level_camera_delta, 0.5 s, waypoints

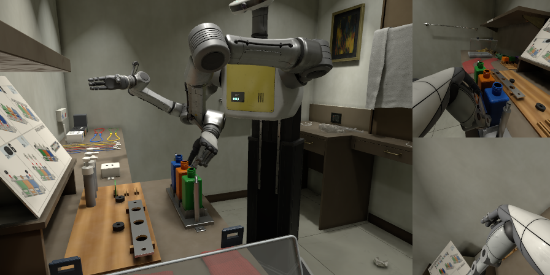R -445 -15 1213, -1 4 -100, -100 9 1, 104, tips 9 -10 133, 25 112 135, 7 113 135, -11 113 131. L -57 268 843, -56 76 -33, -35 15 92, 29, tips 13 -18 134, 16 -80 135, 7 -48 68, -11 -46 60. Base. Camera 361, 0 20 98, 100 1 0

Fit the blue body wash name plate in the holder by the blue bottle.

R500500500500500500500 L496516501501499498485t501491499i501508499m500500500r500501500 B500500500
